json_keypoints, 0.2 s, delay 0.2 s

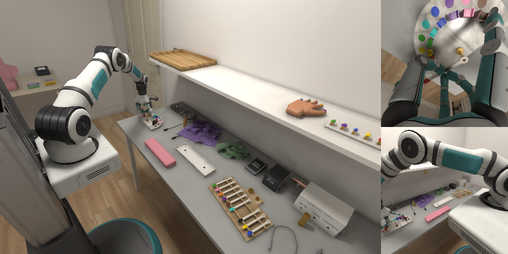R 576 453 68, 0 1 -100, -97 22 0, 6, tips 0 -11 133, 103 -34 137, 7 9 133, -7 9 134, -104 -33 137. Base. Camera 17 -599 745, 58 59 -57, 73 -68 4
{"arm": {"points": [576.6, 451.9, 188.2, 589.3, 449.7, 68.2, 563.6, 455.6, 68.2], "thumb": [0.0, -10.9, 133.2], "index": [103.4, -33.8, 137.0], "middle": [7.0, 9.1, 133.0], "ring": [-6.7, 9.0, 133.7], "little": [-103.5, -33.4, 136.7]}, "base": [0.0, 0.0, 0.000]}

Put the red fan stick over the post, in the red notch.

{"arm": {"points": [576.9, 451.5, 186.1, 586.7, 450.1, 66.1, 567.2, 454.6, 66.1], "thumb": [0.0, -8.7, 131.4], "index": [103.3, -33.8, 137.1], "middle": [5.8, 7.2, 131.4], "ring": [-5.3, 6.8, 132.3], "little": [-103.6, -33.3, 136.8]}, "base": [-0.1, -0.2, 0.000]}
